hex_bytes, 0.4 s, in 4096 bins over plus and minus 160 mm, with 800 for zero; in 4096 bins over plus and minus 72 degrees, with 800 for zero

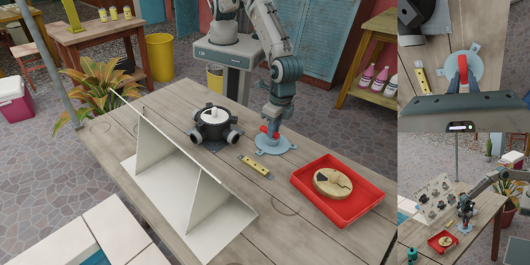R 236 526 619, 0 100 1, 74 -1 68, 18. Camera 581, -2 65 76, 100 3 0

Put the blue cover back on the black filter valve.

8097FA724800800800FFF
